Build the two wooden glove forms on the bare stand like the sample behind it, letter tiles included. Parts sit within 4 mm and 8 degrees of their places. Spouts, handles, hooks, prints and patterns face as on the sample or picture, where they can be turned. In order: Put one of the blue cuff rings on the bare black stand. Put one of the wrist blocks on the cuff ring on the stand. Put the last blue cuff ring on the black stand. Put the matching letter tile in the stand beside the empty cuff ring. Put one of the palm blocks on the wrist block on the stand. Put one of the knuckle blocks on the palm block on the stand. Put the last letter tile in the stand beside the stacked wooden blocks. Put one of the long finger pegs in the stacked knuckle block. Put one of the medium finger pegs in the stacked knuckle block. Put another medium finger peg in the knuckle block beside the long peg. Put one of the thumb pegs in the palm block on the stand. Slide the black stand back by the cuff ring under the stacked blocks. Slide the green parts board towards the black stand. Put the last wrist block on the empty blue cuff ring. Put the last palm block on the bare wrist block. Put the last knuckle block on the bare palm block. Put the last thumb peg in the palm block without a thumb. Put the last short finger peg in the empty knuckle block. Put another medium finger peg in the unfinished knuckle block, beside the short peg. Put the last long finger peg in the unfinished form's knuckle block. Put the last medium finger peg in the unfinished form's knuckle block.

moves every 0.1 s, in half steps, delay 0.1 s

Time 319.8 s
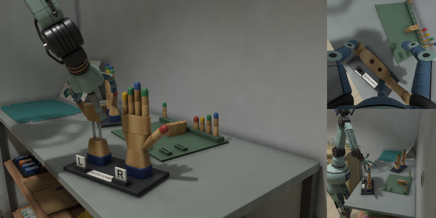C512 R449541468514576564597501477109t500434646i551530647m447532646e390422426

hold
R500512500
R500528500
R500544500
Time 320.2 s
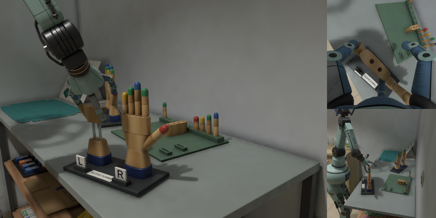C512 R449543468514576564597501477109t500434646i551530647m447532646e391423426

R502552500
R500548500
R500534498
R500522498
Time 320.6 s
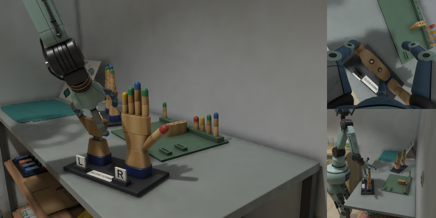C512 R449553468514576564597502477109t500434646i551530647m447532646e401427427

R500514500
R500508500
hold
hold
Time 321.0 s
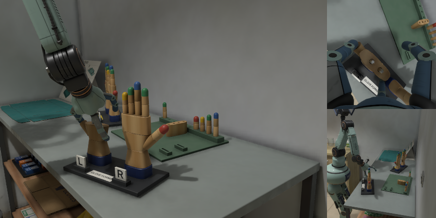C512 R449556468514576564597501477109t500434646i551530647m447532646e404429427

hold
Rt500501500m501499500
Rt500501500m501500500
Rt500498500i502501500m498501500
Rt500495500i504502500m496502500
Rt500492500i509505500m492504500
Rt500495500i508505500m493503500
Rt500499500i506504500
